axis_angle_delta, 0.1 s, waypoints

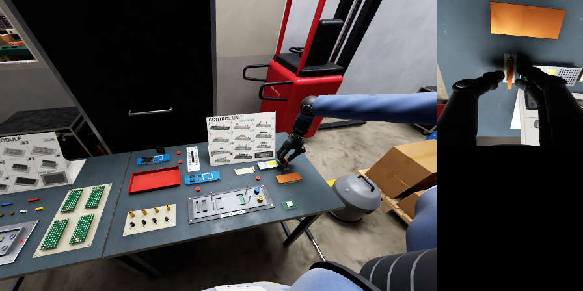R 694 -553 55, 0 4 -100, 0 100 4, 22, tips 0 -23 177, 15 22 178, -15 21 178. Base. Head -12 43. Camera 138 -26 782, 71 -14 -68, -20 -98 0

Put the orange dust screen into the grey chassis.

position: 0.0 0.0 0.0; rotation: 0.27 -0.96 0.02 0.1; gripper: 1.2; thumb: 0.0 0.5 0.0; index: 0.0 -0.6 0.0; middle: 0.0 -0.4 0.0
base: 0.0 0.0 0.0
head: -0.1 0.0
